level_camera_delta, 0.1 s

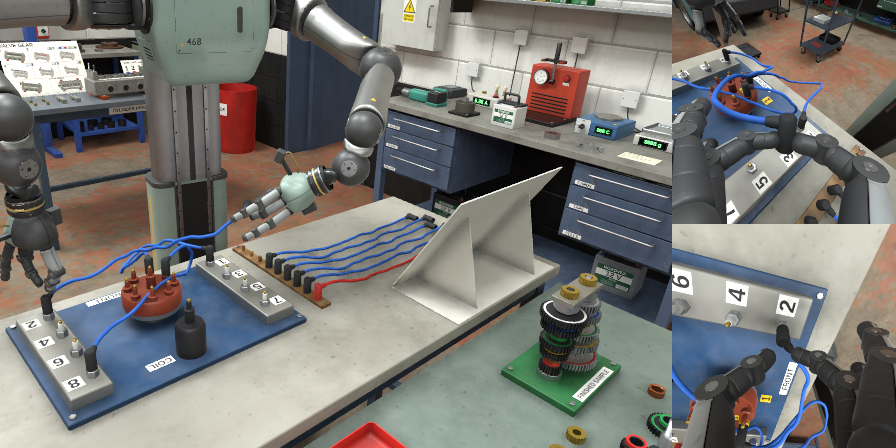R -508 553 898, 0 100 7, -87 -3 48, 14, tips 0 -17 144, 23 78 145, 0 15 146, -23 79 145. L -153 472 1086, -88 48 3, 4 1 100, 9, tips 0 16 129, 23 -78 145, 0 -11 131, -23 -78 145. Base. Camera 672, 2 41 91, 100 -6 0

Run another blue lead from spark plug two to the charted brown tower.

R512444507500500500514t500493501i500515491m500508500r500515491 L500500501500500500491t500491495i500499499m500517489r500500500 B500500500
